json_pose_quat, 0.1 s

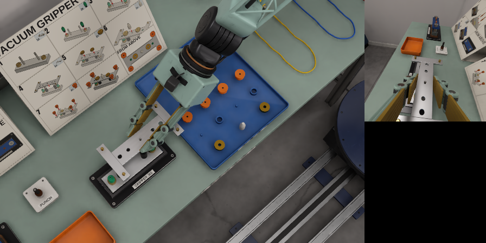R 916 -437 118, 72 0 -69, -1 -100 0, 43. Base. Camera 1113 -64 1301, -24 -27 -93, -75 66 0
{"arm": {"position": [0.916, -0.437, 0.118], "rotation": [0.001, 0.920, -0.003, 0.391], "gripper": 0.043}, "base": [0.000, 0.000, 0.000]}

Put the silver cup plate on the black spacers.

{"arm": {"position": [0.953, -0.424, 0.117], "rotation": [0.003, 0.917, -0.004, 0.398], "gripper": 0.033}}
